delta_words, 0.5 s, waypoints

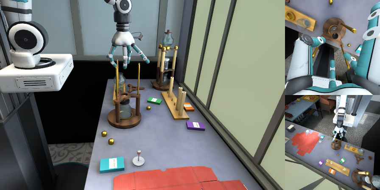R -84 214 797, 1 100 1, -38 1 -92, 72, tips 0 -44 147, 113 -37 129, 26 36 147, -26 36 147, -112 -36 130. Base. Camera 531, 2 43 90, 100 -4 0

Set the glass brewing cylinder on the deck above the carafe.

R left 30 up 33 away 116 tipaway 2 ccw 6 tipright 2 open 1t500500500i500500500m500500500r500500500l500500500 B500500500
